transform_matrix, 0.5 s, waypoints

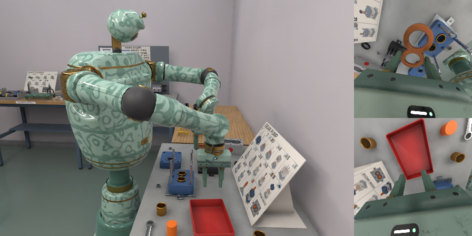R 482 -122 154, 0 0 -100, -95 -32 0, 42. L 380 105 190, -9 15 -98, -80 -60 -1, 59. Base. Camera 657 -895 621, -36 89 -28, 93 37 0
right matrix: 0.321 -0.947 0.003 0.482 -0.947 -0.321 0.005 -0.122 -0.003 -0.004 -1.000 0.154; gripper: 0.042
left matrix: 0.596 -0.798 -0.093 0.380 -0.785 -0.603 0.146 0.105 -0.172 -0.014 -0.985 0.190; gripper: 0.059
base: 0.000 0.000 0.000

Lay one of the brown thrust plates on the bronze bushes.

right matrix: 0.321 -0.947 0.004 0.482 -0.947 -0.321 0.004 -0.122 -0.003 -0.005 -1.000 0.154
left matrix: 0.337 -0.940 -0.058 0.304 -0.926 -0.342 0.159 0.070 -0.169 0.000 -0.986 0.188; gripper: 0.049
